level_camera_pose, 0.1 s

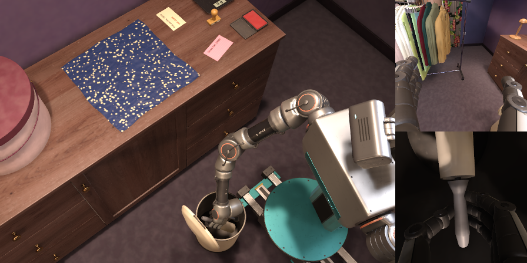R 109 1976 481, -38 92 -3, -9 -7 -99, 15, tips 0 -17 144, 23 14 146, 0 15 147, -23 14 146. L 495 1064 19, -90 26 -36, -37 0 93, 126, tips 0 76 145, 23 -74 147, 0 -74 147, -23 -74 147. Base. Camera 2230, 2 89 45, 100 -2 0
R527994370462592497491493401015t500500500i500500500m500500500r500500500 L624766255410526464463500593126t500500500i500500500m500500500r500500500 B500500500

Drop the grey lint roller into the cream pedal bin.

R527996370462593497491493401016t500499500i500501500m500501500r500501500
